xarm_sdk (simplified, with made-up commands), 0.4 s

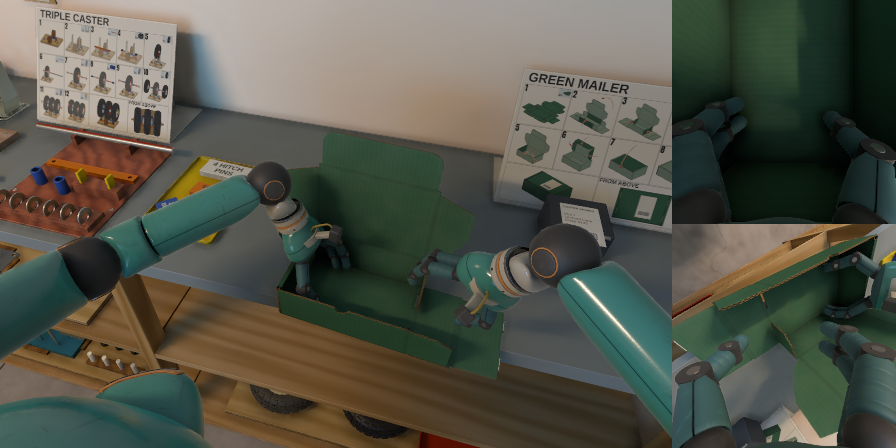R 469 -253 992, 29 46 -84, 27 80 53, 79, tips 0 -48 146, 12 47 147, -12 48 147. L 535 -55 882, -1 -45 -89, -99 13 -5, 88, tips 0 54 145, 12 -52 147, -12 -51 147. Base. Camera 3 -207 1551, 71 19 -68, 28 -96 2
right.set_servo_cartesian([468.9, -253.3, 992.2, 147.5, 6.0, 157.5])
right.set_gripper_position(531)
right.move_thumb(0.0, -48.4, 145.8)
right.move_index(11.5, 47.3, 146.8)
right.move_middle(-11.5, 47.6, 146.7)
left.set_servo_cartesian([534.7, -54.5, 881.9, -176.7, -26.3, -98.9])
left.set_gripper_position(593)
left.move_thumb(0.0, 53.7, 145.4)
left.move_index(11.5, -51.8, 146.5)
left.move_middle(-11.5, -50.9, 146.5)
base.move(0.0, 0.0, 0.0)

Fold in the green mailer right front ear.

right.set_servo_cartesian([445.2, -265.4, 995.2, 141.6, -5.5, 146.0])
right.set_gripper_position(533)
right.move_thumb(0.0, -48.7, 145.8)
right.move_index(11.5, 47.7, 146.8)
right.move_middle(-11.5, 47.5, 146.6)
left.set_servo_cartesian([532.7, -52.5, 867.0, -176.4, -25.5, -99.0])
left.set_gripper_position(628)
left.move_thumb(0.0, 58.9, 146.3)
left.move_index(11.5, -52.3, 146.3)
left.move_middle(-11.5, -50.9, 147.6)
base.move(0.2, 0.0, 0.0)
